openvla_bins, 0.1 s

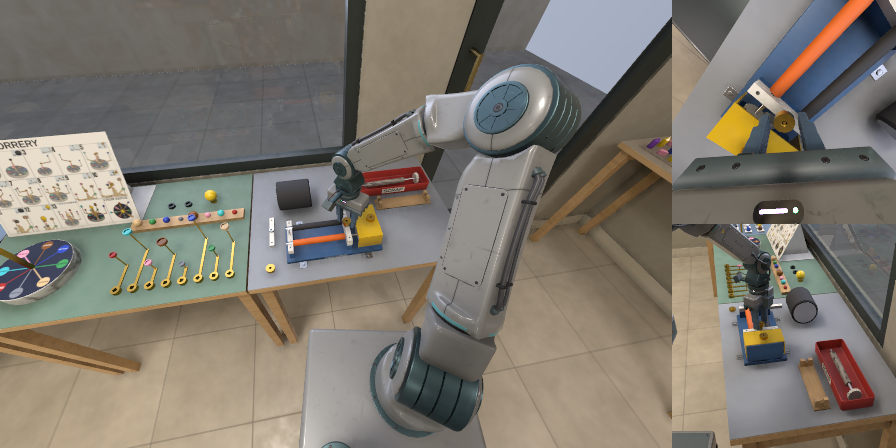R 34 -12 777, 0 62 78, -85 -42 33, 37. Base. Camera 695, 0 -62 -79

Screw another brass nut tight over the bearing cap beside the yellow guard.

128 128 128 129 123 120 85 128 128 128
